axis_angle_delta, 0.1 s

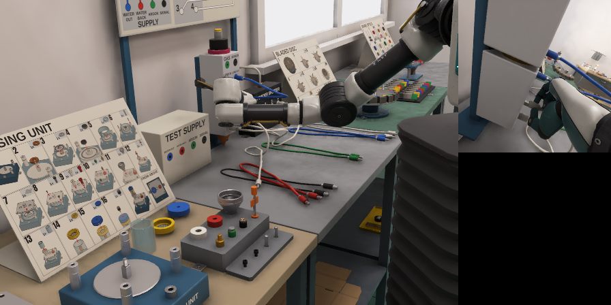R 406 -656 119, -3 -47 -88, -66 -65 37, 1, tips 17 35 105, 18 58 108, 7 45 62, -10 43 56, -22 41 51. Base. Camera 731 825 548, -18 -92 -34, -98 21 -4

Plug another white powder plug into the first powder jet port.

position: 0.1 -0.1 0.0; rotation: 0.83 0.56 -0.03 0.1; gripper: 0.0; thumb: 0.2 2.1 -1.3; index: 0.5 -2.1 -1.5; middle: 0.0 0.0 0.0; ring: 0.0 -0.1 0.0; little: 0.0 0.0 0.0
base: 0.0 0.0 0.0
